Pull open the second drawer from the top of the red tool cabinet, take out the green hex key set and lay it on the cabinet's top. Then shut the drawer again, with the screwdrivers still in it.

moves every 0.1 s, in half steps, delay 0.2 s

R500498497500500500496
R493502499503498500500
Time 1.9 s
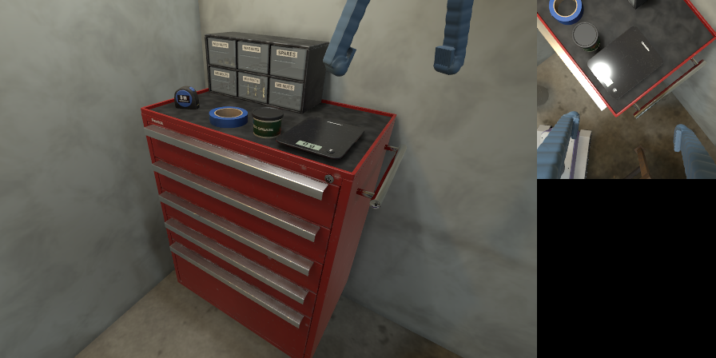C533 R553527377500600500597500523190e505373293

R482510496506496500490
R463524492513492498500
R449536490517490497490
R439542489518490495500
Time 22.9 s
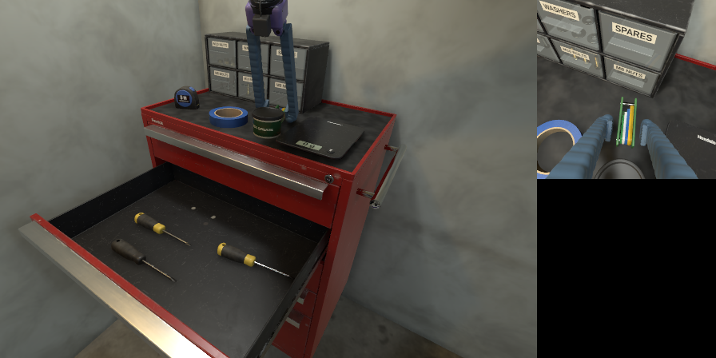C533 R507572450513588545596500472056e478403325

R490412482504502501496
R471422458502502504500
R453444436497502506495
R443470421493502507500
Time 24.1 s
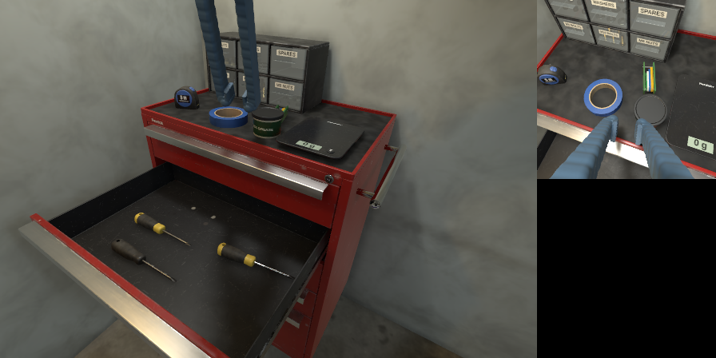C533 R478554411505591541594510467034e465370302

R437530415493504507496
R440536415492504506500
R440538418492506506500
R439538419492506506500
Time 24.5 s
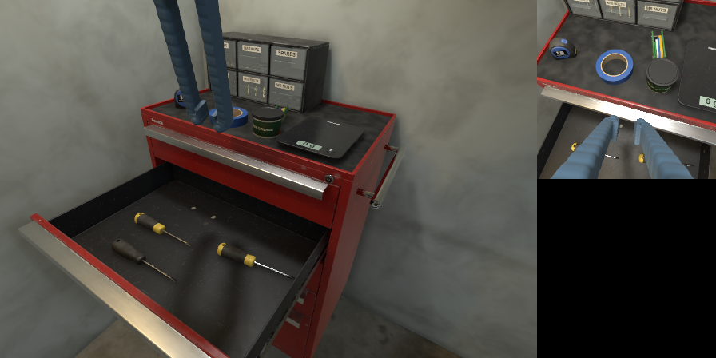C533 R465560392502593537592512464030e459368300

R437538418492504503496
R440538418492504503500
R439538419492506503500
R437538421492506503500
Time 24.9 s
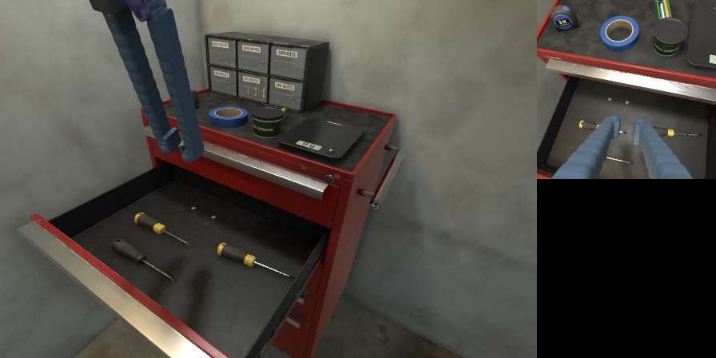C533 R453570374501594533590513459026e451369301

R439538419492506500496
R440538418492504500500
R439538417492504500500
R440540418492506500500
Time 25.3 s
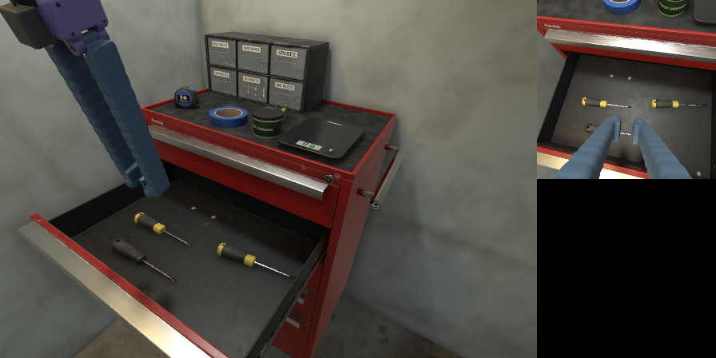C533 R440579356503596528588511454022e438372304

R442538419491506497496
R442540416491504497500
R442540416491502497500
R443542421493502496500
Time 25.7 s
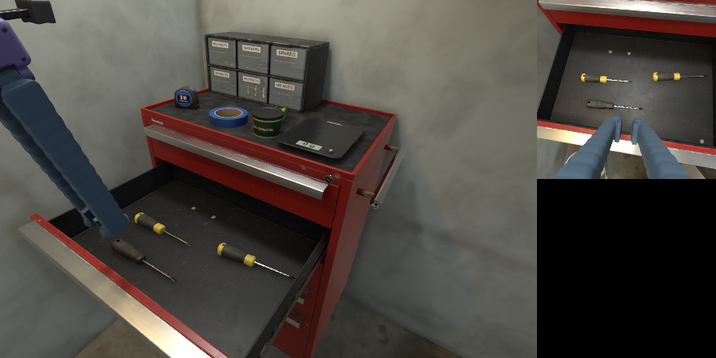C533 R427588339506597523587506450018e421378306

R446550426494502494500
R458570443494502497500
R474586464
R491588486
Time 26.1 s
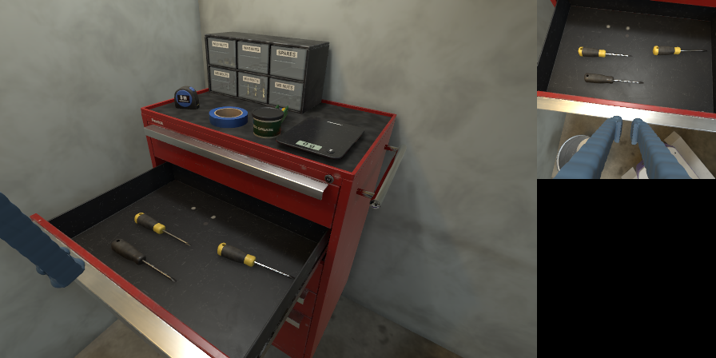C533 R415599322511597519586500448018e399390307

R501576501
R512544517
R520514528
R520498528
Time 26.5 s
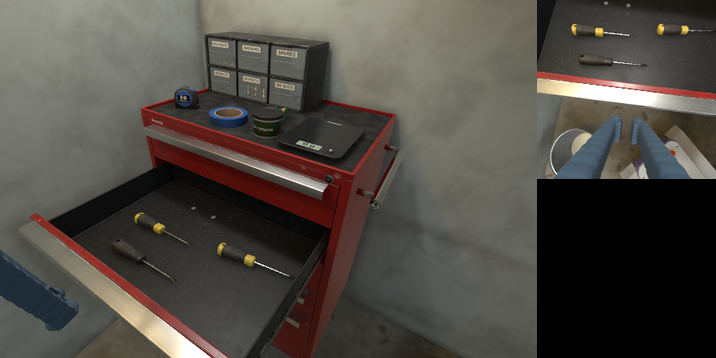C533 R414617320512598518585499448018e395407316

R518496525
R515498522
R518498528
R528498543504500498500
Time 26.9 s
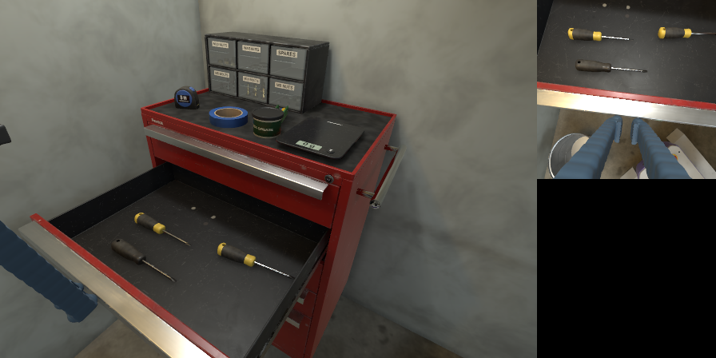C533 R417618326510598517586500448018e402407320

R537498560508502497500
R546498574510502496500
R551498582511500494497
R554498585511500494500
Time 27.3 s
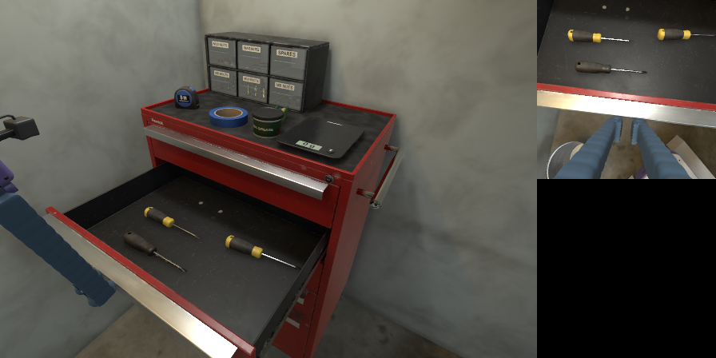C533 R424618336512597520585501448018e410408323

R554498585511500494500
R554498582511500494500
R553498584511500494500
R553498584513500493500
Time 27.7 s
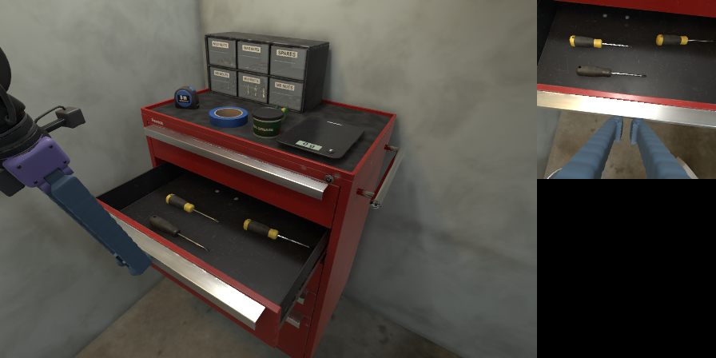C533 R435619354515595527585501448015e420410328

R553500584513500493500
R551498582510500493503
R554498582510500493500
R553498584510500493503
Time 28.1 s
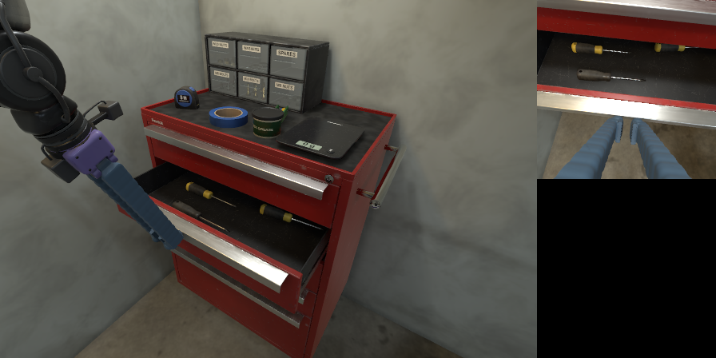C533 R446620373519592534585501448015e428415332

R553498581510500493503
R547498572510500493500
R541498561508500494503
R531496546
